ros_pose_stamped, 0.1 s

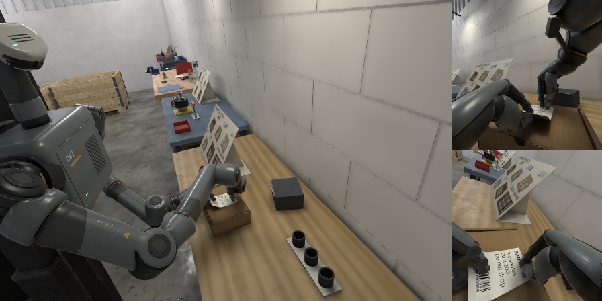R 518 166 898, -15 10 -98, 51 86 1, 0, tips 14 40 123, 24 50 125, 6 43 68, -13 41 61. L 428 161 901, 77 -4 -63, -44 -75 -50, 0, tips 16 -42 123, 24 -52 124, 6 -44 65, -13 -42 58. Base. Camera 483 -630 1548, 4 88 -48, 99 -11 -13
right_pose: {position: {x: 0.5180, y: 0.1662, z: 0.8977}, orientation: {x: -0.264, y: -0.960, z: -0.026, w: 0.085}}
right_gripper: {position: 0.0000}
right_thumb: {thumb_x: 0.0136, thumb_y: 0.0400, thumb_z: 0.1230}
right_index: {index_x: 0.0237, index_y: 0.0495, index_z: 0.1246}
right_middle: {middle_x: 0.0056, middle_y: 0.0435, middle_z: 0.0682}
right_ring: {ring_x: -0.0133, ring_y: 0.0408, ring_z: 0.0610}
left_pose: {position: {x: 0.4284, y: 0.1613, z: 0.9010}, orientation: {x: -0.841, y: 0.329, z: -0.408, w: 0.135}}
left_gripper: {position: 0.0000}
left_thumb: {thumb_x: 0.0165, thumb_y: -0.0416, thumb_z: 0.1229}
left_index: {index_x: 0.0239, index_y: -0.0521, index_z: 0.1241}
left_middle: {middle_x: 0.0056, middle_y: -0.0443, middle_z: 0.0647}
left_ring: {ring_x: -0.0135, ring_y: -0.0423, ring_z: 0.0577}
base: {forward: 0.0000, left: 0.0000, turn_left: 0.000}

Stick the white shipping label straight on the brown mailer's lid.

right_pose: {position: {x: 0.5153, y: 0.1658, z: 0.8882}, orientation: {x: -0.264, y: -0.960, z: -0.025, w: 0.089}}
right_thumb: {thumb_x: 0.0185, thumb_y: 0.0543, thumb_z: 0.1190}
right_index: {index_x: 0.0227, index_y: 0.0364, index_z: 0.1196}
right_middle: {middle_x: 0.0056, middle_y: 0.0440, middle_z: 0.0665}
right_ring: {ring_x: -0.0133, ring_y: 0.0414, ring_z: 0.0593}
left_pose: {position: {x: 0.4292, y: 0.1619, z: 0.9005}, orientation: {x: -0.841, y: 0.329, z: -0.407, w: 0.134}}
left_thumb: {thumb_x: 0.0190, thumb_y: -0.0462, thumb_z: 0.1217}
left_index: {index_x: 0.0235, index_y: -0.0464, index_z: 0.1218}
left_middle: {middle_x: 0.0056, middle_y: -0.0443, middle_z: 0.0646}
left_ring: {ring_x: -0.0135, ring_y: -0.0423, ring_z: 0.0575}
